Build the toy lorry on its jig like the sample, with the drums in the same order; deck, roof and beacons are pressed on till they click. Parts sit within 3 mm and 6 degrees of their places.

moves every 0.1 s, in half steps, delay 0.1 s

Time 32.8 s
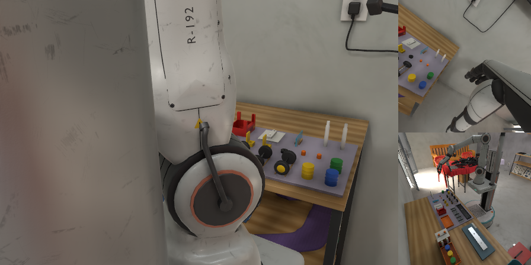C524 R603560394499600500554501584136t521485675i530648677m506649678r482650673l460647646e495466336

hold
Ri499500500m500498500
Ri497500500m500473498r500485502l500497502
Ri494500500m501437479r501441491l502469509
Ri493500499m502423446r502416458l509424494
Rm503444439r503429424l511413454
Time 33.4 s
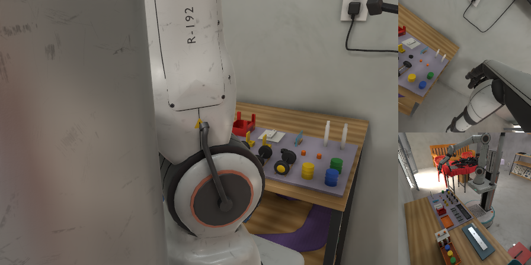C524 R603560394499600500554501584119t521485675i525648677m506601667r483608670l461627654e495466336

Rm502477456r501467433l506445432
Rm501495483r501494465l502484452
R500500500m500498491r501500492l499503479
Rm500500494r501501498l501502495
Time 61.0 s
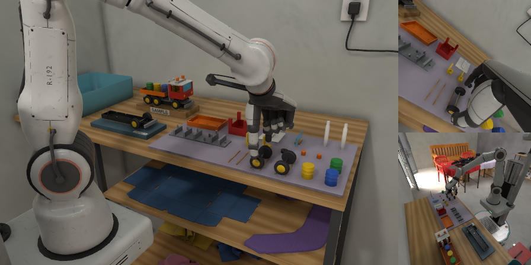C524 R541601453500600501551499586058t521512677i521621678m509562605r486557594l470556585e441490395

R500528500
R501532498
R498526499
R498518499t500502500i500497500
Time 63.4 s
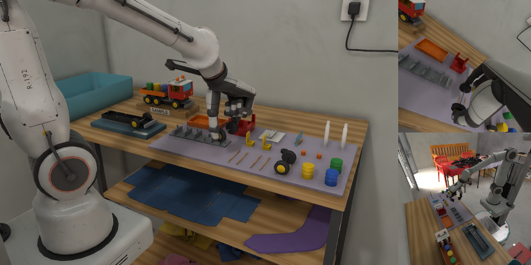C524 R515596468501600500561500579050t522517677i522613678m509563590r486558581l469559573e421490386

R406498554
R405500556r499502499
R405500556
R408498555
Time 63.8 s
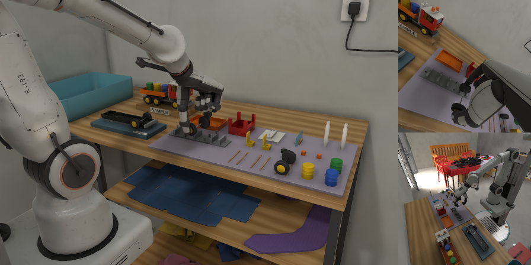C524 R494595480502600500561499579051t522517677i522613678m509564589r486560580l469560573e418491377

R407498557
R406498559
R409498561
R413496563
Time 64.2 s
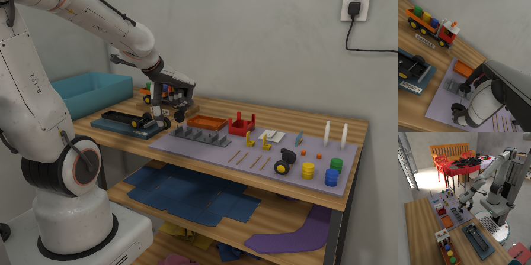C524 R474595493502600500561499579051t522517677i522613678m509564589r485561580l469560572e423491373

R413492567
R415490566
R415488571501498503500
R419488573501494503500
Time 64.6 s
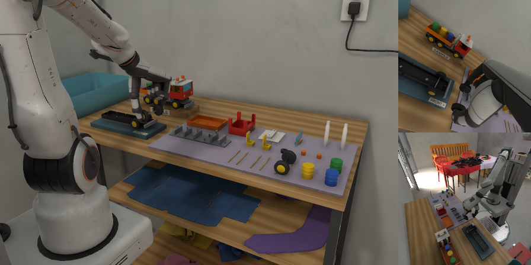C524 R455593507502600500561499579051t522517677i522613678m509564589r485561580l469560572e429490381

R422488572501490503500
R424490571501488503500
R423494573501486503500
R430508565501488503500
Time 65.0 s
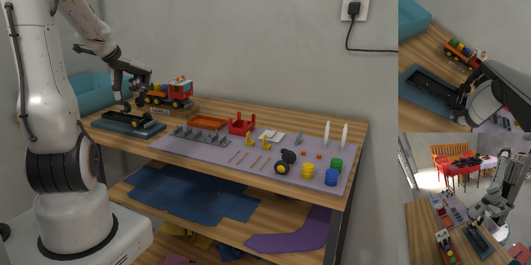C524 R438591523502600500555499583051t522517677i522613678m509564589r485561580l469560572e430489395

R437522560501492503500
R451540546503496504500
R468552531
R486548513
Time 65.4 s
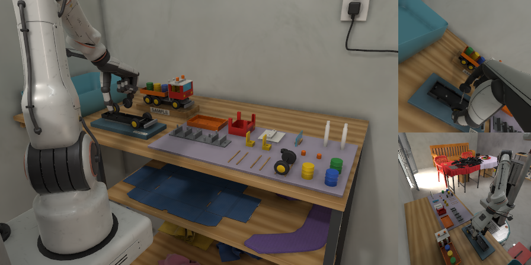C524 R424598535501600499551500586051t522517677i522613678m509564589r485561580l469560572e427491409

R498536504
R503518499502500501500
hold
hold
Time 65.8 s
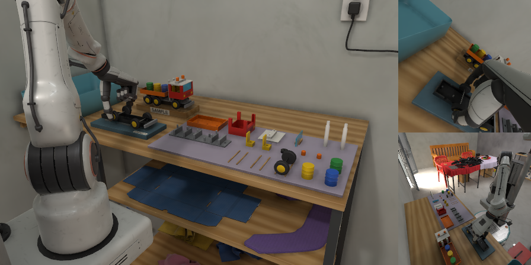C524 R423604537501600500551500586051t522517677i522613678m509564589r485561580l469560572e426492415

hold
hold
R504498497
R505498496
hold
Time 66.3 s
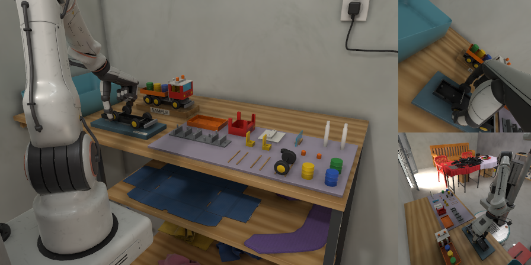C524 R424604537501600500551499586051t522517677i522613678m509564589r485561580l469560572e426492414

hold
hold
R501500498
R500502496501500498500
R500504496
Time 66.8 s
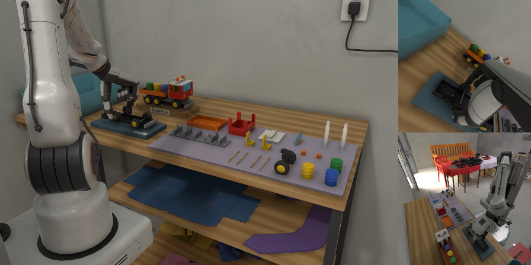C524 R424604536501600500551499586051t522517677i522613678m509564589r485561580l469560572e427492414

R501504498503500499500
R501506498
R501506498
R501504498
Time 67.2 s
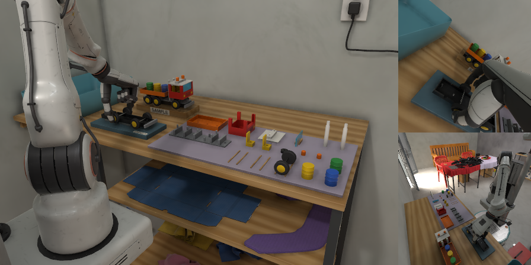C524 R424606536501600501551498586051t522517677i522613678m509564589r485561580l469560572e426492414

R501504498
R501504498
R501504498
R501502498
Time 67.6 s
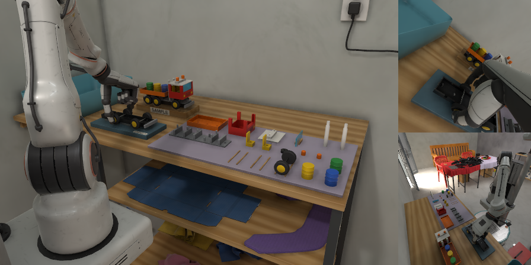C524 R424607536502600501551498586051t522517677i522613678m509564589r485561580l469560572e426492415

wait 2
Rt501505500i500495500
R501498498t500499500i500499500
Ri500501500
Rt500498500i500502500
R500498496t500498500i500502500
R500496496t500497500i500503500
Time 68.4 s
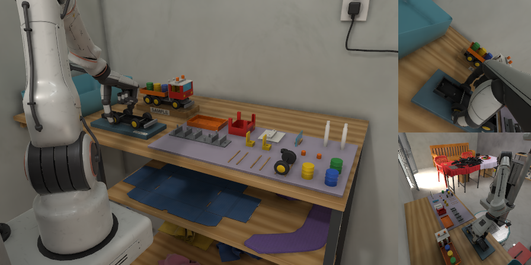C524 R424607536501600501551498586054t522515677i521615678m509564589r485561580l469560572e426492415

R500486496t500497500i500505500m500498506r500498505l501497503
R502472496m500497510l500498504
R509458491m500497511r500498510l501497508
R522454484m500500509r500499507l500499505
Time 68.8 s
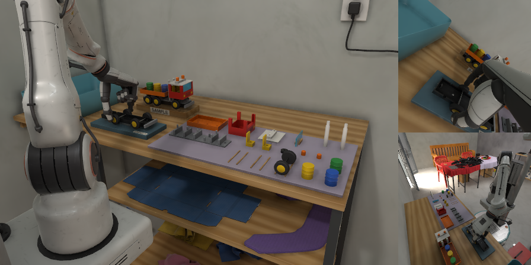C524 R424603535502600502551498586058t522512677i521620678m509562597r486559584l469557576e426492413

R544460469m500501506r500500505
R568470452m500501504r500500503l501500502
R583482442r500500503l501500502
R587492437l501500502
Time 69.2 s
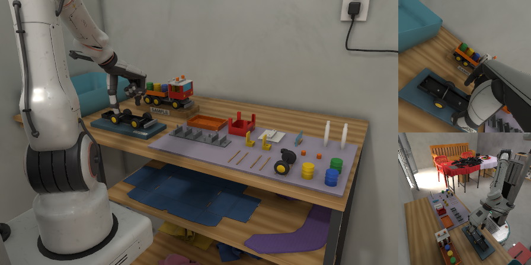C524 R435596528501600502551498586058t522512677i521620678m509562604r486558591l469556581e429490403

R587498437r500499502l500500502
R586498439m500500501
R588500440l501500502
R589500438l501499501
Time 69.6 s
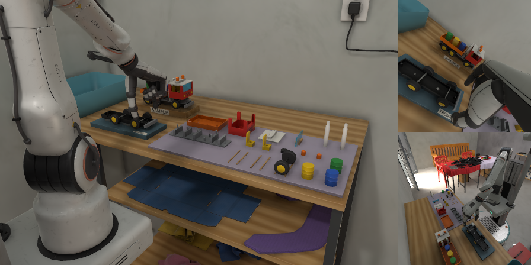C524 R454595515501600502551498586058t522512677i521620678m509562605r486557594l469556583e430489390

R589500438
R586500439
R589500438
R589500438
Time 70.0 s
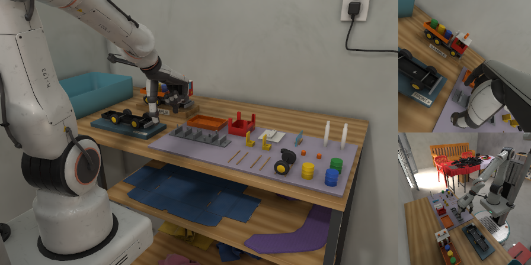C524 R473596502500600502551498586058t522512677i521620678m509562606r486557594l470555584e427490382

R587500437496500498500
R587500437
R587500437
R589502438
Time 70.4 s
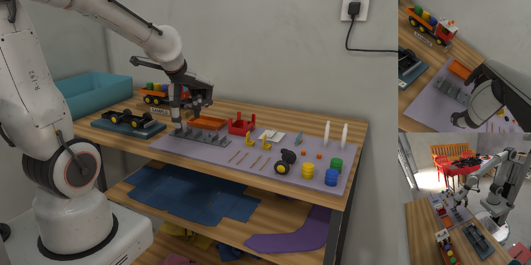C524 R492596489500600502551498586058t522512677i521620678m509562606r486557594l470555584e422490380

R586502439
R589500438
R589500438
R589502438
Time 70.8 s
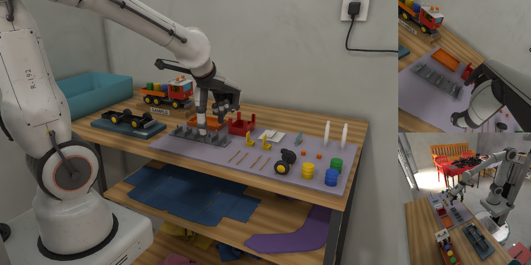C524 R511596476500600502551498586058t522512677i521620678m509562606r486557594l470555584e423490385

R586502439
R584502440
R584502440
R586502439
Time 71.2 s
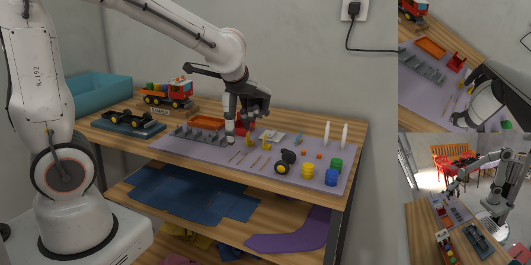C524 R530596462500600502551498586058t522512677i521620678m509562606r486557594l470555584e430489392

R586500439
R586502439
R579508444
R565514453497500501500
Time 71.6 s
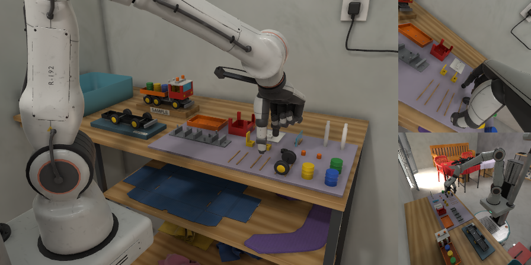C524 R549597449500600502551498586058t522512677i521620678m509562606r486557594l470555584e443490395

R544520469
R521522486
R505516496
hold
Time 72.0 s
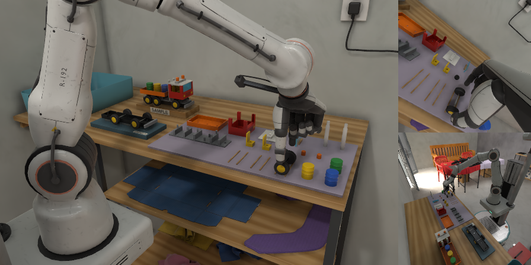C524 R557601444499600501551499586058t522512677i521620678m509562606r486557594l470555584e453492396

hold
hold
hold
hold
R497498501
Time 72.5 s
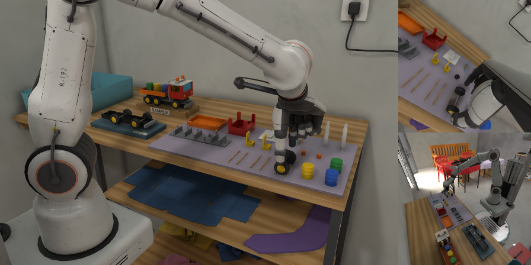C524 R557602444500600501551499586058t522512677i521620678m509562606r486557594l470555584e453492396

R496498503
hold
hold
hold
R499508497
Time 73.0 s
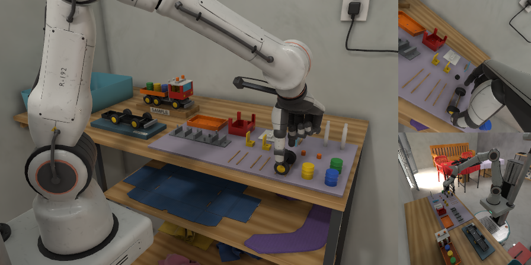C524 R556602444500600501551499586058t522512677i521620678m509562606r486557594l470555584e453492396

R499518497
R499526497501502498500
R500530500
R498526499
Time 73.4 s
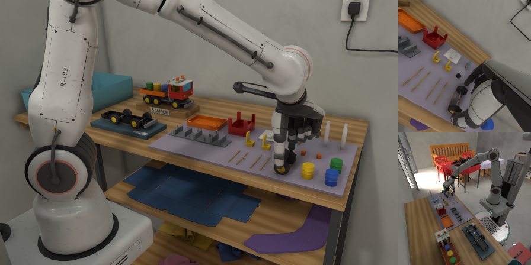C524 R557605444500600501551499586058t522512677i521620678m509562606r486557594l470555584e454492396

R498520499t500503500i500497500
R498510499t500506500i500495500
Ri500495500
Rt499505500i500495500
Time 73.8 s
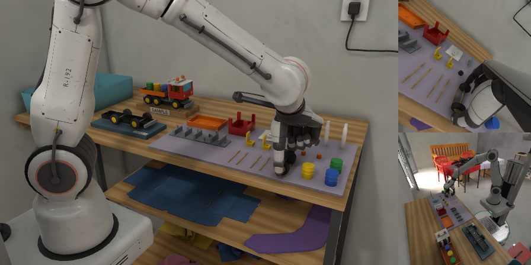C524 R557610444500600501551499586055t522514677i521618678m509562606r486557594l470555584e456493396

Rt499504500i500495500
Rt500502500i500497500m500500499
Rt501506500i501494500m500500497r500500497l500501498
R500500500t501510499i501491499m500499495r500500496l501501496
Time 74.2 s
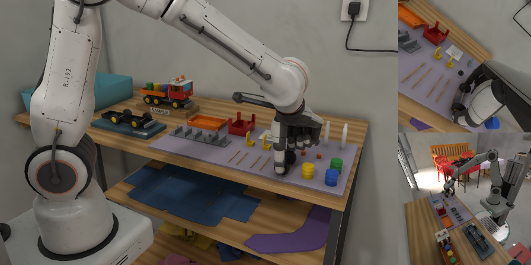C524 R557610444500600501551499586051t521517677i521615678m509562605r486557594l470555584e456493396

Rm500500495r500500496
Rt500511499i500490499m500500495r500500496l501501496
Rm500500495r500500496l501501497
R498490499m500500496r500501496l501501497
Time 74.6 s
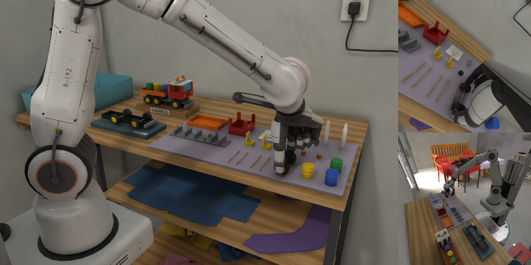C524 R557610444500600501551499586049t522518676i521614678m509562599r486557589l470556580e456493396

R498478499m500500496r500501496l500501497
R495462502m500500496r500501496l500501497
R487448507500502500500
R467444519500506500500m500501496r500501496l500501497
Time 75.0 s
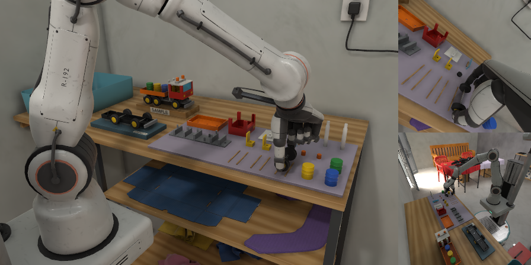C524 R556606444500600501551499586049t521518676i521614678m509562594r486558584l470558576e454492396

R439454534500510500500
R418470547500512500500
R409484554499514502500m500501498r499502499
R402492557499510502500
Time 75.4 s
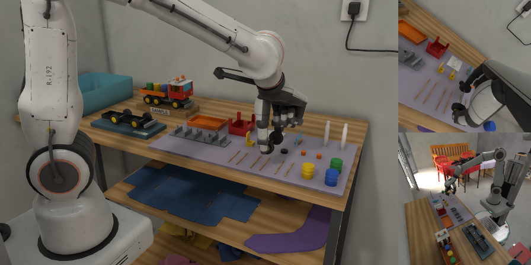C524 R545596450501600501557498582049t521518676i521614678m509563590r486558581l469559573e439490394

R405496556500504500500
R402498557r500502499l500500499
R405498556
R405498556
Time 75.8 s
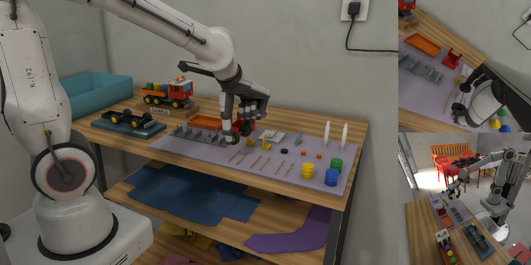C524 R524595463502600500561499579050t521518676i521614678m509564589r486560580l469559573e424489388

R403500555
R403500555
R405498556
R404498558
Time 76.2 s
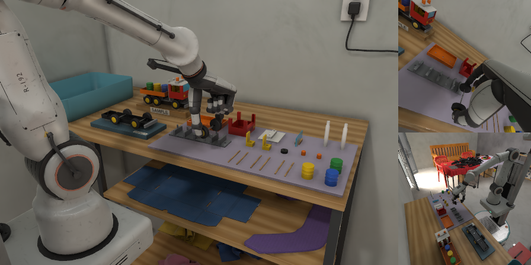C524 R503595475502600500561499579050t521518676i521614678m509564589r486561579l469559572e417491379

R406500559503500504500
R404500558
R403498560
R406494563
